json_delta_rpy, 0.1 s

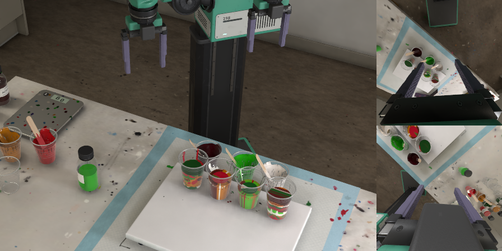R 364 -400 371, 0 0 -100, 0 -100 0, 80. L 384 -76 383, 0 0 -100, 0 100 0, 80. Camera 1638 -747 1264, -72 26 -64, 33 94 2

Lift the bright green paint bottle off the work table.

{"right": {"position": {"x": -0.2, "y": 0.2, "z": 0.0}}, "left": {"position": {"x": -0.3, "y": 0.1, "z": 0.3}}}
